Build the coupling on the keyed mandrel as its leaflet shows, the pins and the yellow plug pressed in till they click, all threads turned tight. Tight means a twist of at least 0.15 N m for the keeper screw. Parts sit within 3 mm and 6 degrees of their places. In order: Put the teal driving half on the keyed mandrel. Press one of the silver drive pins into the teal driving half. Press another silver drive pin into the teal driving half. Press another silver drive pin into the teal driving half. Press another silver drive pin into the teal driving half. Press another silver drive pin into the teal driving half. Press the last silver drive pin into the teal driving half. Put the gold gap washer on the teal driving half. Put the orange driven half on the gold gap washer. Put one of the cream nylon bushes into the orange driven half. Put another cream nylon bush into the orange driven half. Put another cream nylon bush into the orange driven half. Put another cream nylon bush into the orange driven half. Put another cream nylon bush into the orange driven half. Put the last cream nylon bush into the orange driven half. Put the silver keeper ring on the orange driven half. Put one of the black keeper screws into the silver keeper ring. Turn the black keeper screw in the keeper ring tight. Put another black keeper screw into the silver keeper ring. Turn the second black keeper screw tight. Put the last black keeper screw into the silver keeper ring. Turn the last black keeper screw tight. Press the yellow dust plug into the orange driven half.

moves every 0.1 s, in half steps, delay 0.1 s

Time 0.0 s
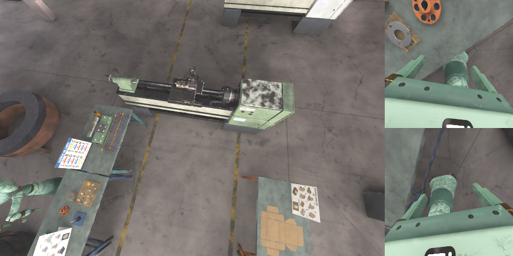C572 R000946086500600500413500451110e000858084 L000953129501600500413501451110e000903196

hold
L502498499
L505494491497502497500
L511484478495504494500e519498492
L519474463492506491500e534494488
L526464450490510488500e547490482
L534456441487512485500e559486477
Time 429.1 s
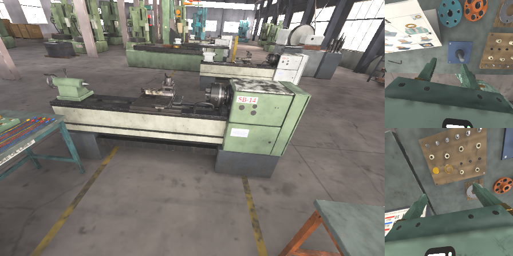C532 R078651298500600500490500401110e122609353 L066646183500600500527500596058e101606122

B507500500
B506500500
B505499500
B503499500
B502500500
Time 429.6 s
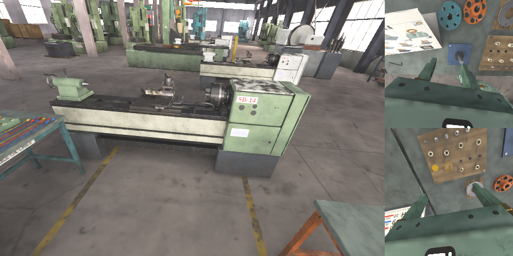C532 R075651298500600500490500401110e118609354 L063646184500600500527500596058e097606122

hold
hold
hold
hold
R503496501 L503496501e503490501
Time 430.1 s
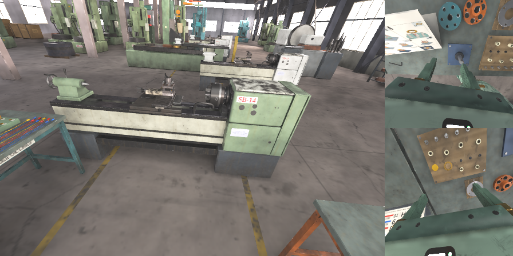C532 R075651298500600500490500401110e118609354 L063646184500600500527500596058e096606122

R502484499e502484499 L502484499e513458498
R502470499e505470497 L502470499e518434502
R503468501e505466497 L503466501e517434503
R503480501e503478498 L503478501e511452505
L498492501e507474503
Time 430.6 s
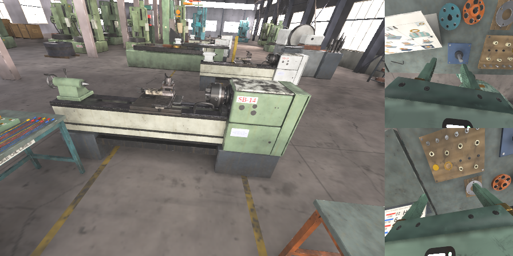C532 R075646298500600500490500401110e119604353 L063640184500600500527500596058e099595123

hold
L499500498
R500498500
hold
L498506501
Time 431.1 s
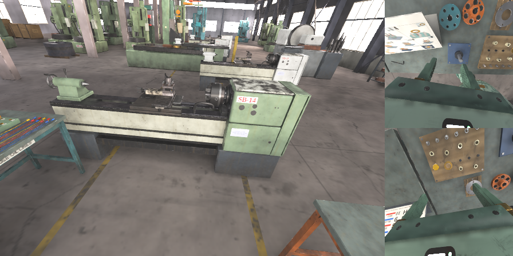C532 R075646298500600500490500401110e119603353 L063640184500600500527500596058e100591123

L489524505
L479544509500502500500
L473566513500504500500
L467580515500504500500
L463586517501504502500
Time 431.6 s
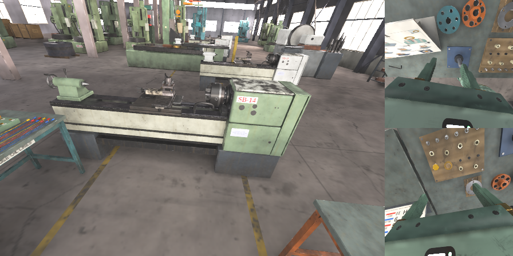C532 R075646298500600500490500401110e119603353 L058652186501600500529500596058e097596125

L462586516501504502500
L462586516501504502500
L461588517501504502500
L462588518501504502500
L462588518501504502500
